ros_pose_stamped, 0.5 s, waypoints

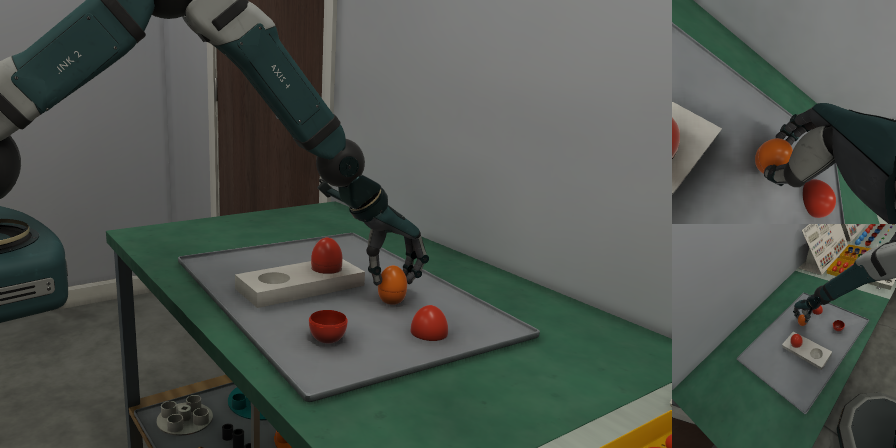R 643 -203 55, 0 0 -100, 93 -36 0, 40, tips 15 19 124, 24 73 125, 6 74 125. Base. Camera -111 -878 440, 65 71 -28, 75 -67 3
pose: {position: {x: 0.6430, y: -0.2033, z: 0.0547}, orientation: {x: -0.824, y: -0.567, z: -0.001, w: 0.002}}
gripper: {position: 0.0401}
thumb: {thumb_x: 0.0147, thumb_y: 0.0186, thumb_z: 0.1242}
index: {index_x: 0.0244, index_y: 0.0734, index_z: 0.1254}
middle: {middle_x: 0.0063, middle_y: 0.0741, middle_z: 0.1252}
base: {forward: 0.0000, left: 0.0000, turn_left: 0.000}

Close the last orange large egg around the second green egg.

pose: {position: {x: 0.5950, y: -0.2124, z: 0.1015}, orientation: {x: -0.834, y: -0.551, z: 0.000, w: 0.000}}
gripper: {position: 0.0255}
thumb: {thumb_x: 0.0169, thumb_y: 0.0450, thumb_z: 0.1180}
index: {index_x: 0.0228, index_y: 0.0612, index_z: 0.1230}
middle: {middle_x: 0.0063, middle_y: 0.0613, middle_z: 0.1213}
